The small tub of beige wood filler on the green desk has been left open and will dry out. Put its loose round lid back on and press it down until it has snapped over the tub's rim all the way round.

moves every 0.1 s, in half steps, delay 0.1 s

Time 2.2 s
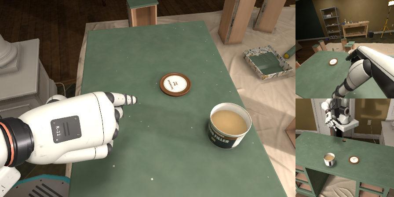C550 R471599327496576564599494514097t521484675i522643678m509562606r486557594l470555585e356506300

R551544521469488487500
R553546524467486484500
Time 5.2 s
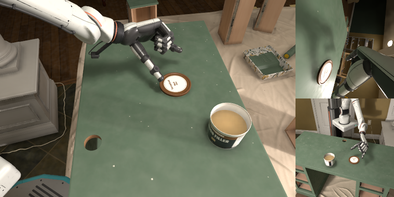C550 R512630400573557463545500589097t521484675i522643678m509562606r486557594l470555585e402522335

hold
hold
R506520491t500505502i500501500
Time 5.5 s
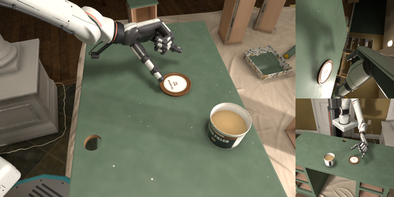C550 R513630400573557463545500589097t521484675i522643678m509562606r486557594l470555585e402522335

R513542484t500506502i500496501m500500499r500501499l500500499
R520562479t500501501i500501500m501500500r500501500
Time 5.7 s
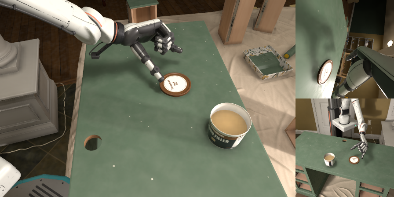C550 R513633399573557463546500589095t521486676i522643678m509562606r486557594l470555585e404523336

R518566480t500501500m501500500
R511564485m500500501
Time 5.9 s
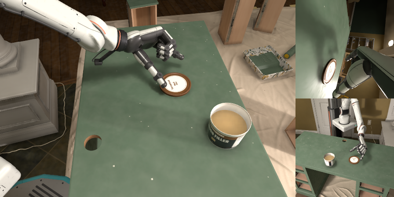C550 R515640397573557463546500589093t521488676i522642678m509562605r486557593l470555584e408526338

R506552491m499500500
R502538496
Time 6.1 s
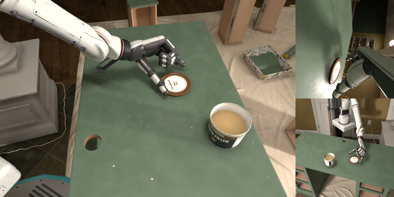C550 R516646396573557463546500589093t522489676i522644678m509562606r486558594l470555584e411529340

R502526499
R502516499
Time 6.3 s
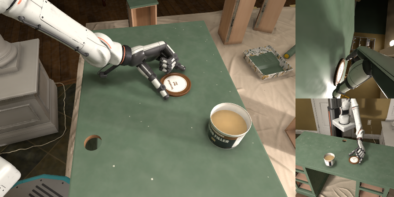C550 R517650396573557463546500589092t522490677i522644678m508562605r486558594l470555584e412531341

R502510499t501499500
R501510497t501500500
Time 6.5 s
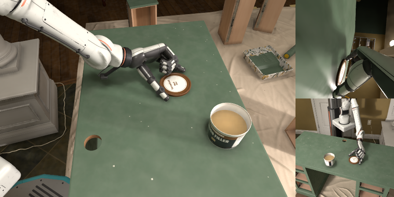C550 R517651396573557463546500589093t520489676i521644678m508562605r486558594l470555584e412531342

R501508497
hold
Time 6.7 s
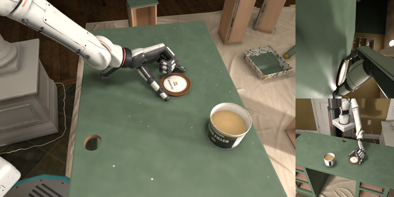C550 R517651396573557463546499589093t520488676i521644678m508562605r486558594l470555584e412531342

hold
Rt502505501i501496501
Rt502511501i501491501
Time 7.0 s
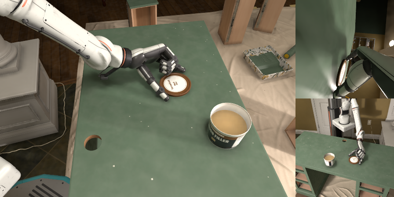C550 R517651396573557463545499589093t520488676i521643678m508562605r486558594l470555584e412531342

Rt502514501i501487501
Rt502512500i501488500
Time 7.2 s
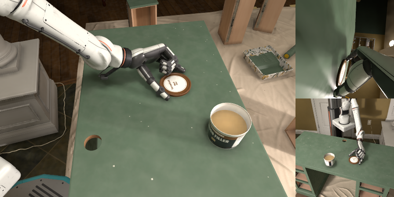C550 R517651396574557463545499589079t520498677i520635678m508562605r486558594l470555584e412531342

Rt502503500i501497500
Rt502503501i501497501m500500499r499500499
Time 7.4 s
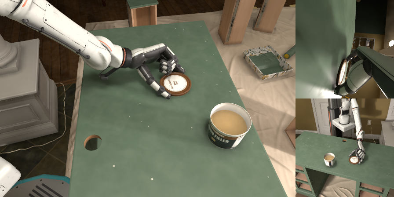C550 R517651396574557463545499589078t519499676i520635677m508562605r486558594l470555584e412531342

Rt502508502i501493502m501499495r499500496l501500496
Rt503511502i502490502
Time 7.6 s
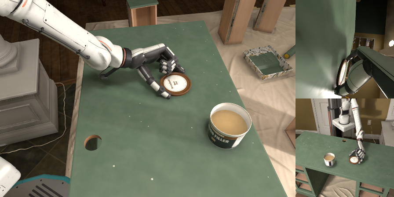C550 R517651396574557463545499589078t519499677i520635678m509562604r486557592l470556583e412531342

R499506496m500500495r500500496l501501496
R499500496i502489502m500500495r500500496l501501496
